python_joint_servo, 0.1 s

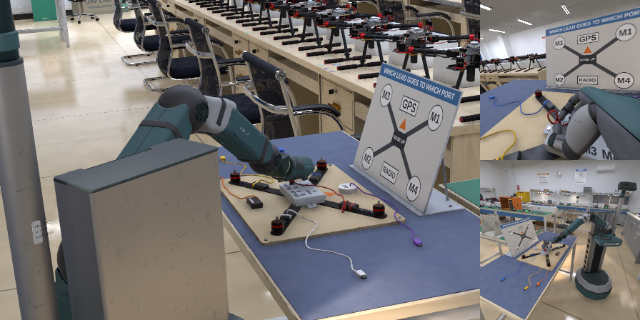R joints 76 51 76 -8 60, 284 -761 49, 63 -40 -66, -50 -87 5, 4, tips 18 33 107, 18 57 108, 6 45 63. Torso joints 530. Base. Camera -975 656 705, 68 -67 -30, -71 -70 -6
arm.servo_j([1.330, 0.895, 1.332, -0.137, 1.041])
arm.gripper.move(0.004)
arm.move_thumb(0.018, 0.033, 0.107)
arm.move_index(0.018, 0.057, 0.108)
arm.move_middle(0.006, 0.045, 0.063)
torso.move(0.530)
base.move(0.000, 0.000, 0.000)

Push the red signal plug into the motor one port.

arm.servo_j([1.330, 0.901, 1.329, -0.139, 1.041])
arm.gripper.move(0.000)
arm.move_thumb(0.018, 0.048, 0.098)
arm.move_index(0.022, 0.040, 0.096)
